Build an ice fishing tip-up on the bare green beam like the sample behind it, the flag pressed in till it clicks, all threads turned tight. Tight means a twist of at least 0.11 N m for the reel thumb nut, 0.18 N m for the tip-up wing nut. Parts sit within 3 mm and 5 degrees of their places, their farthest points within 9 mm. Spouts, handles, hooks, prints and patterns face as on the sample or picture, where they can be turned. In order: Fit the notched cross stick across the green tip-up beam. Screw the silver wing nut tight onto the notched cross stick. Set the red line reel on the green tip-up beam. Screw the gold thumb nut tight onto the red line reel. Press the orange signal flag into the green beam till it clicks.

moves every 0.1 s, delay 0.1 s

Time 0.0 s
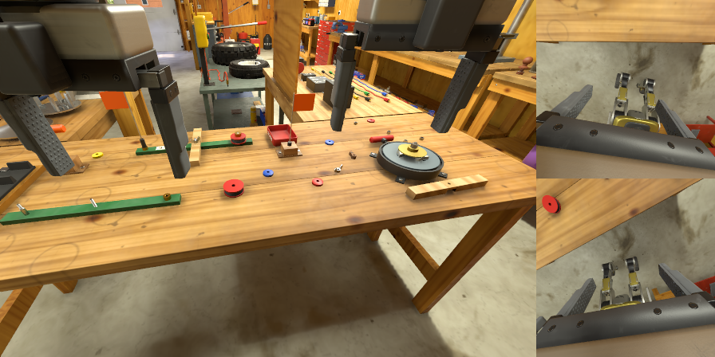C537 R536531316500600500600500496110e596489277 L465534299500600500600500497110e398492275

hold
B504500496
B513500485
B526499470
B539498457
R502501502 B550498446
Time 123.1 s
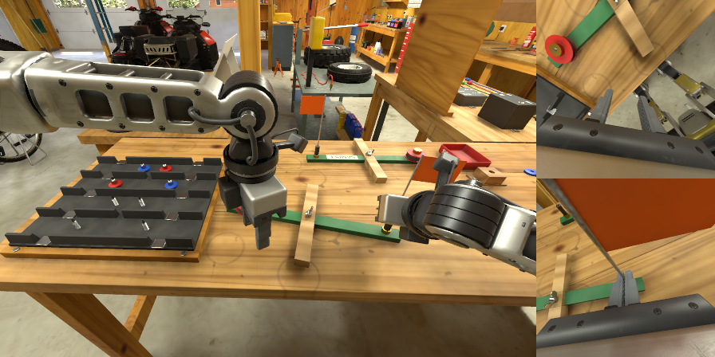C537 R566589337517570569597500476002e619561264 L496578315501600500545500411044e425518306

hold
R501513503
R501509502
R501505500
R500502500
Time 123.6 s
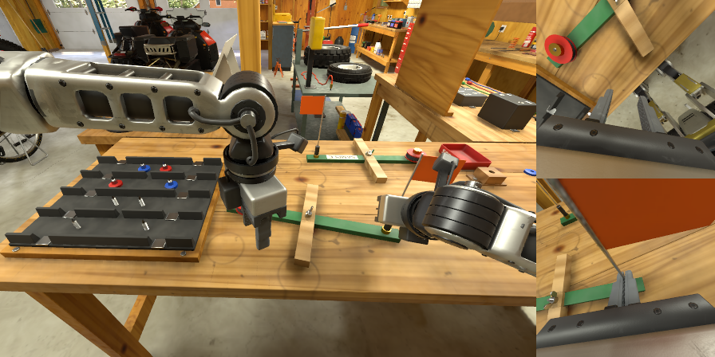C537 R567589337517570569597500476002e619561264 L496578315501600500545500411044e425518306

R500499499
R500498499
R500496500
hold
R500498500
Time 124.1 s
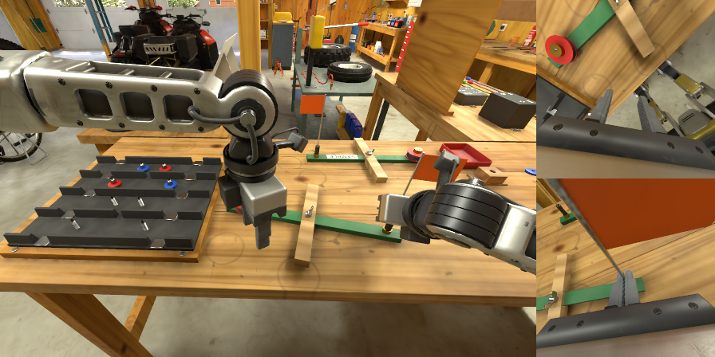C537 R566588337517571569597500476002e619561264 L496578315500600500545500411044e424518305

hold
hold
R500501500
R500503500
R500503500
R499503500500500500529
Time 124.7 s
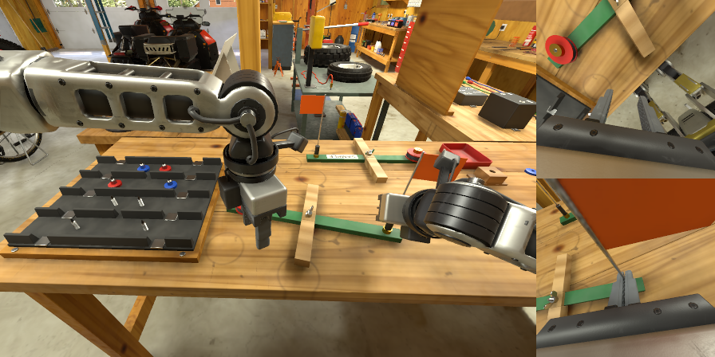C537 R566588337517571569597500476002e619561264 L496578315500600500545500411044e424518305

hold
hold
hold
R500499498
R498498491499500500500e503495499
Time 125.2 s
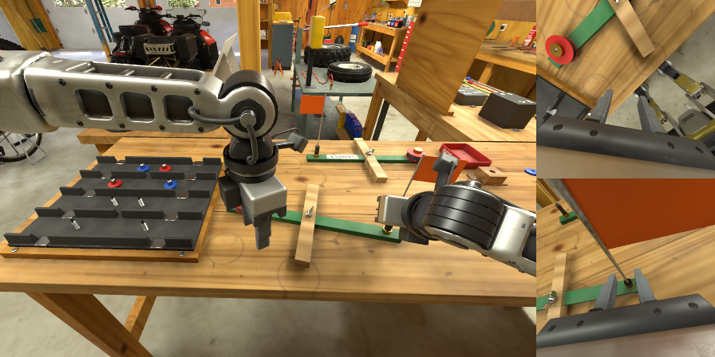C537 R566589337517571569597500476031e619561264 L496578315500600500545500411044e424518305

R496495482497500500500
R496487473492500502500
R497480467486500504540
R500474468483500504540
R503471471482500504540
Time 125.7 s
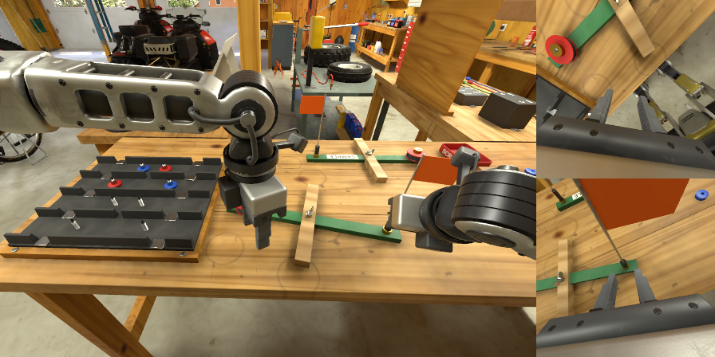C537 R565582324514581558597500477045e621557264 L496578315500600500545500411044e424518305

R503474478485500503520e504480506
R503480485490500502500e503480504
R502489493495500501500e502488501
hold
R500500500
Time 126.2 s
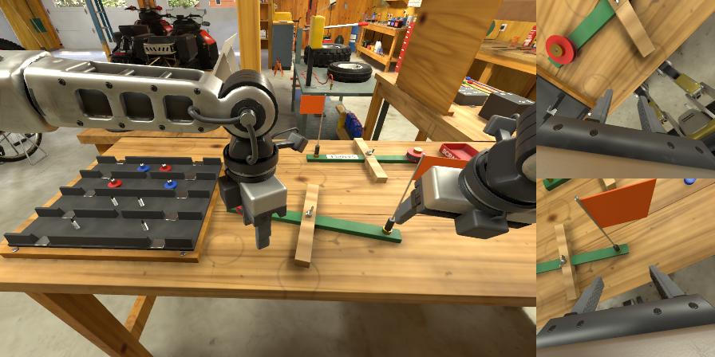C537 R566572315510591541597500477080e622548266 L496578315500600500545500411044e424518305

R500500500
hold
hold
hold
hold
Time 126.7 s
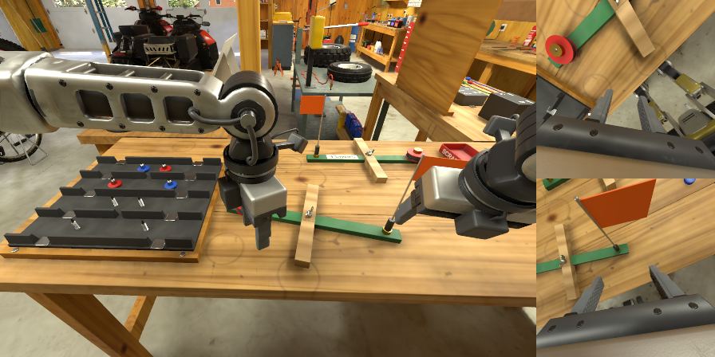C537 R566572315510591541597500477080e622548266 L496578315500600500545500411044e424518305

hold
hold
hold
hold
hold
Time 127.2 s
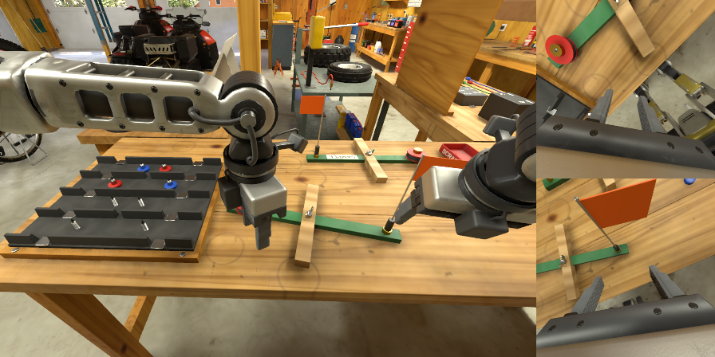C537 R566572315510591541597500477080e622548266 L496578315500600500545500411044e424518305

done
